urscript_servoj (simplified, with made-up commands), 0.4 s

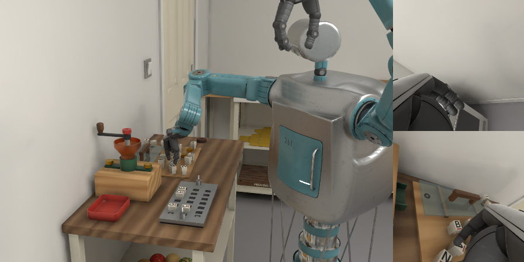R joints 102 64 -106 124 62 -108 144, 414 -380 920, 0 0 -100, 9 -100 0, 17, tips 15 24 125, 16 70 126, 6 43 74. L joints 147 41 -74 69 -90 115 -150, 451 300 1406, 0 0 -100, -100 0 0, 45, tips 15 -17 124, 21 -77 125, 4 -77 125. Torso joints 278. Base. Camera 985 899 1471, -45 -84 -30, -89 47 1
right: servoj([1.7733, 1.1222, -1.8564, 2.1680, 1.0818, -1.8886, 2.5116])
right: rq_move(209)
right: set_thumb([0.015, 0.024, 0.125])
right: set_index([0.016, 0.070, 0.126])
right: set_middle([0.006, 0.043, 0.074])
left: servoj([2.5664, 0.7082, -1.2875, 1.2071, -1.5723, 2.0095, -2.6202])
left: rq_move(137)
left: set_thumb([0.015, -0.017, 0.124])
left: set_index([0.021, -0.077, 0.125])
left: set_middle([0.004, -0.077, 0.125])
set_torso([0.278])
set_base([0.000, 0.000, 0.0000])

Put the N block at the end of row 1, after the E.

right: servoj([1.7411, 1.1113, -1.8653, 2.1468, 1.0606, -1.8661, 2.5282])
right: rq_move(210)
right: set_index([0.016, 0.069, 0.126])
left: rq_move(136)
left: set_index([0.021, -0.076, 0.125])
set_base([0.000, 0.000, -0.0001])
